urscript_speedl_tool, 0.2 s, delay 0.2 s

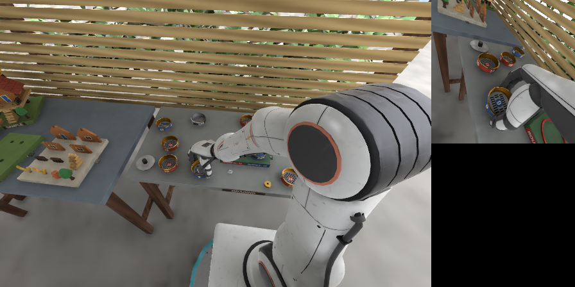R -73 707 430, -9 99 -6, -63 -1 78, 87, tips 21 10 177, 34 117 178, 9 118 178, -14 57 93, -30 56 85. Base. Camera 736, 0 77 63, 100 0 0

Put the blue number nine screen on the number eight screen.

speedl(in_tool([-0.004, -0.015, -0.071, 0.01, 0.00, 0.02]), a=5)
rq_move(126)
set_thumb([0.002, 0.007, -0.002])
set_index([-0.001, -0.014, 0.000])
set_middle([0.001, -0.016, -0.005])
set_ring([-0.005, 0.000, -0.014])
set_little([0.002, 0.005, -0.015])
set_base([0.000, 0.000, 0.00])
